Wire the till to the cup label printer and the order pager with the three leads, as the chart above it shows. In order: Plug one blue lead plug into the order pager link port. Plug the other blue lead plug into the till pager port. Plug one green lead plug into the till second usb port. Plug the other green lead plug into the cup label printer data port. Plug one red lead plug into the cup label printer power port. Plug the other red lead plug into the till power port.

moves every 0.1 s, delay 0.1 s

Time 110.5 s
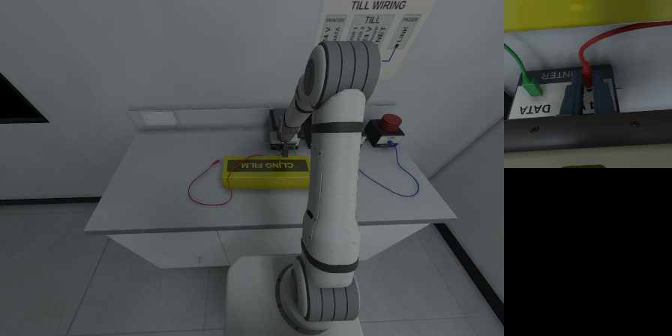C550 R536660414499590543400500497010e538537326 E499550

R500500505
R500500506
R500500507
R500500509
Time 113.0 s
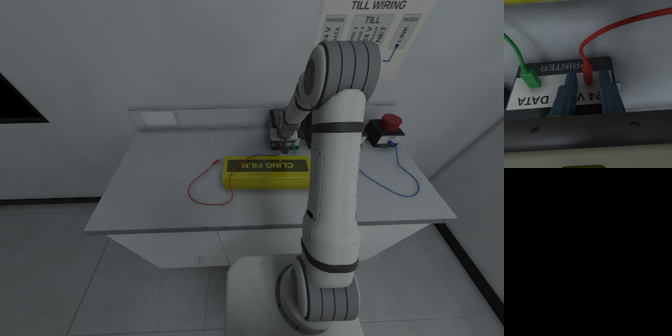C550 R536656415499591542400500497024e538537326 E499550

R496455489501508500500
R486455488502510500500
R475461487502511500504
R464474487502511499500
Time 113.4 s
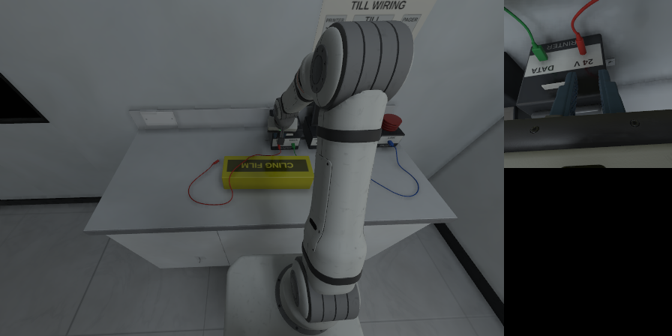C550 R532638410504589545400499510024e536528313 E499550

R457487488502511499500
R452497489502511500500
R451501491502511500500
R451503491502511500500
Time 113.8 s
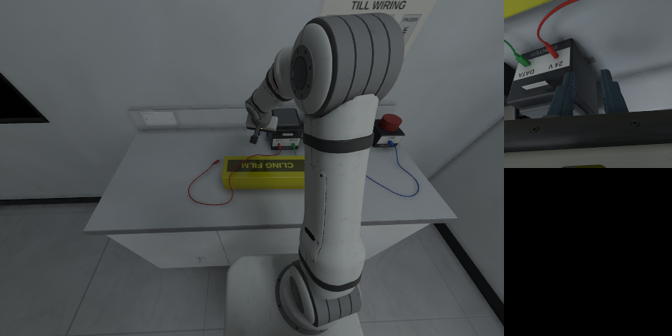C550 R513633405512588546403500526028e528525306 E499550

R451505490502511500500
R451505490502511500500
R451504490502511499500
R451504491502511499500
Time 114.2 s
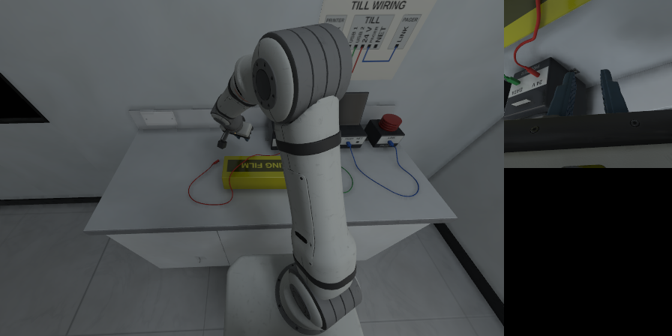C550 R491635401521586546409500541028e517528308 E499550

R451504490502511499500
R452506491502511499500
R453510491502511499500
R458520493502511499500
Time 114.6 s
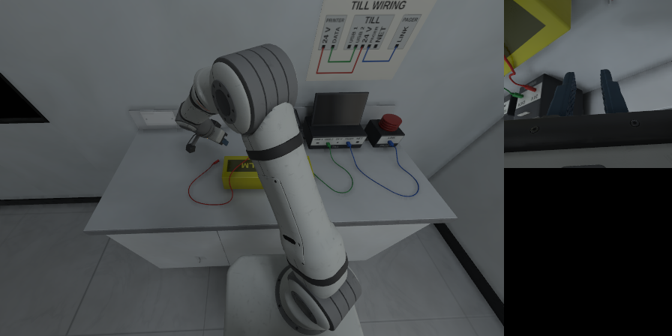C550 R470637397531584545417500556028e503534310 E499550

R465531496502510499500
R479541500502510499500
R492545503502510499500
R500538504501507500500
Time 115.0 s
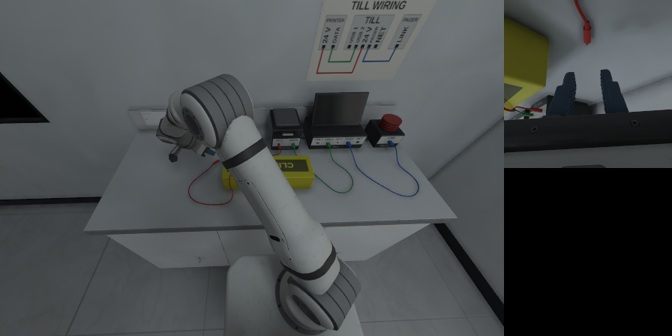C550 R458649395538582542426500567028e489547316 E499550

R502526503
R502513501
R501504500500500500500
hold
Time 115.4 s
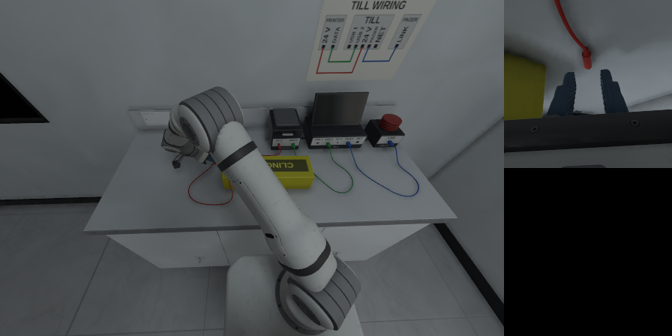C550 R458661397541582540431500572028e484554321 E499550

hold
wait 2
R505508504
R508516508
R507518506500501500500
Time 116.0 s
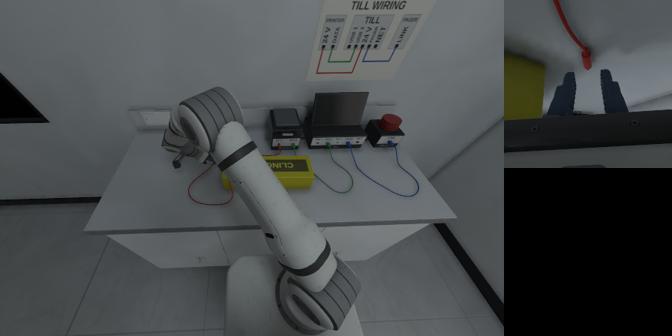C550 R459662397541582540431499572028e484555322 E499550

R503514502
R500509500
R499507500
hold
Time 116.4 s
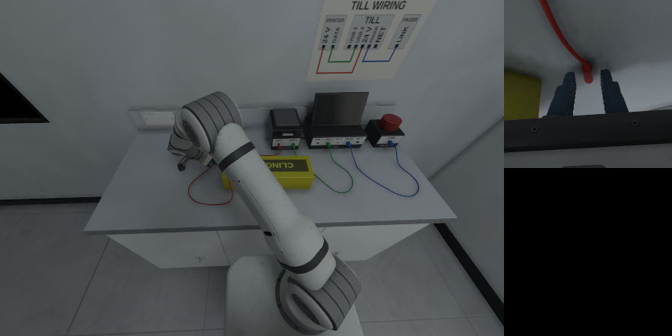C550 R461669399542582540431500573028e483559324 E499550

hold
R500500500500500500472
hold
hold
hold
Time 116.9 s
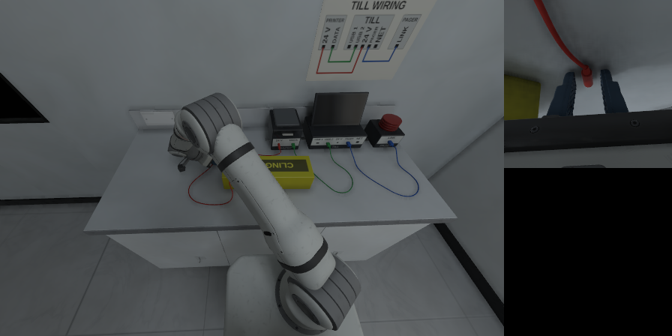C550 R461670399542582540431500573026e483559325 E499550

R500500500
hold
hold
hold
R500489500
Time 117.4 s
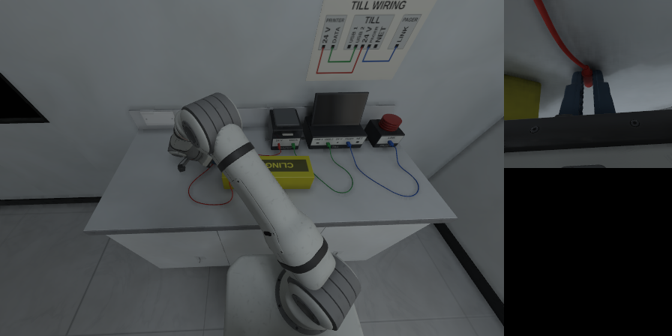C550 R461670399542582540431500573011e483559325 E499550

R501475499
R502459498500499500500
R502449497500497500500
R503445495500497500500
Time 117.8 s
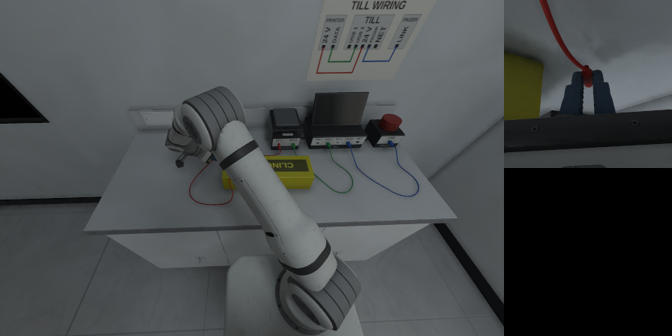C550 R461660399541582540431499572011e486553321 E499550

R504445494500496500500
R505446493500495499500
R507446492500494499500
R512447490500493500500
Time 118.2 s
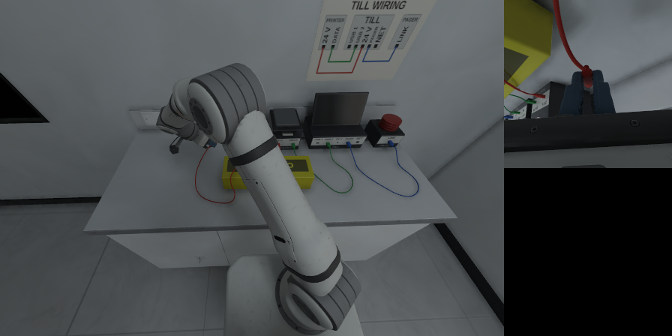C550 R462636396538582543426499567011e494540312 E499550

R519451489499492500500
R529458488499490500500
R537465487500489500500
R544474486500489500500
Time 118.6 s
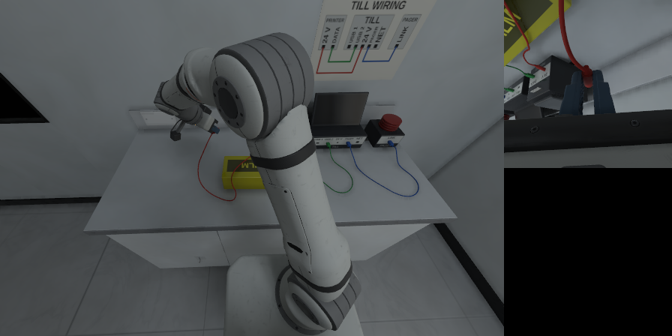C550 R469617392534582546419500559011e508528300 E499550

R548482486500489500500
R550489487500489499500
R552494488500489499500
R552498490500490500500
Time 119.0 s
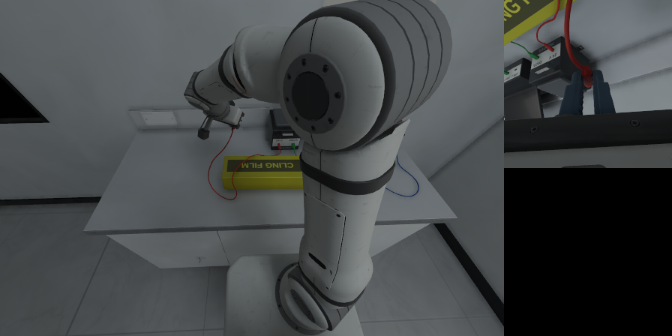C550 R491606386524582552409499542011e525519285 E499550

R553501492500491500500
R553503493500491500500
R553505495500492500500
R553508497500493499500
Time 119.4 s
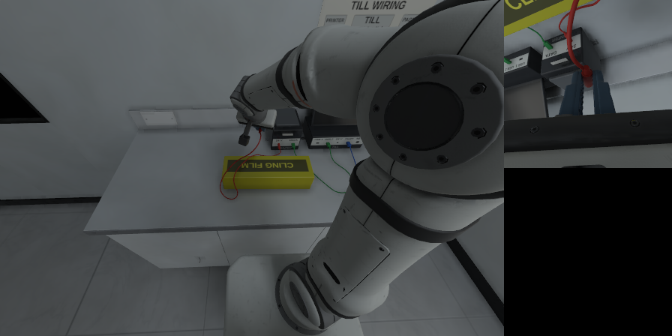C550 R511606382517582555405499530011e536516273 E499550

R553511499500493499500
R553513500500493499500
R552513501500494499500
R549514502500495500500
